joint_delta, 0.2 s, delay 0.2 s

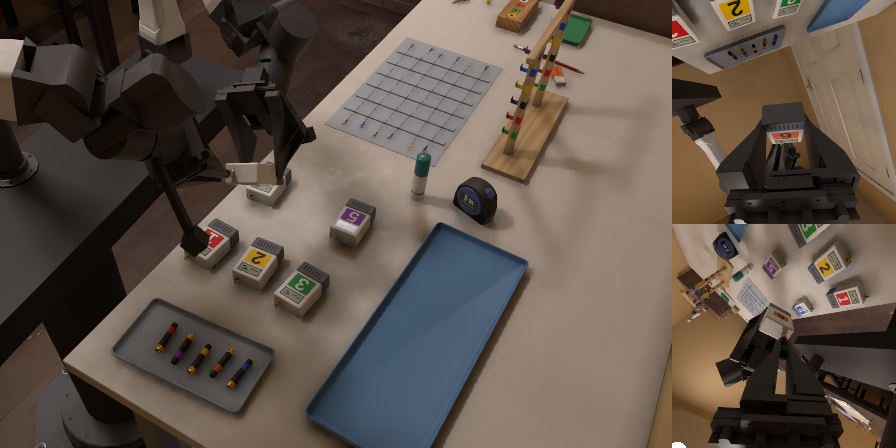R joints 31 5 97 44 51 -87, 386 -16 240, 5 77 -64, -73 -41 -55, 9. L joints 17 -1 132 -12 35 -42, 402 69 184, 24 -93 -28, 94 16 29, 49. Camera 755 -521 811, -25 63 -73, 91 41 4

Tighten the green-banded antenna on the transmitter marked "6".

R482569399543486937497 L499500500499501505495
